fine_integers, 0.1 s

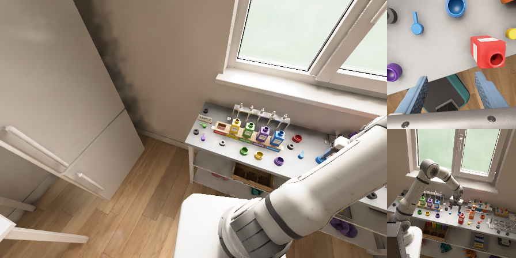R 361 -399 150, 0 1 -100, -49 -87 -1, 66. Base. Camera -2 159 750, 61 7 -79, 12 -99 0
36097,-39917,14996,-30315,7959,30,6604,0,0,0

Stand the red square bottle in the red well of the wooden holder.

34760,-44703,14777,-30358,8112,-19,6604,-11,0,-1
